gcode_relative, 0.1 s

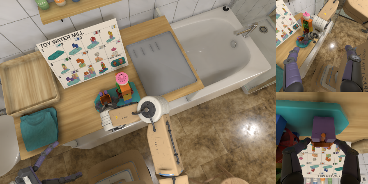R 523 -166 916, 68 0 -74, 0 100 0, 63, tips 0 -40 145, 0 39 146. L 275 15 1214, 25 -82 -52, -89 -40 21, 126, tips 0 75 146, 0 -74 147. Base. Camera 198 -225 1880, 30 -12 -95, -38 -92 0

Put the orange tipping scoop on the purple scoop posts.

T1 G91 G1 X-3.1 Y-0.4 Z4.3 A0.0 B0.0 C0.0 S62.6
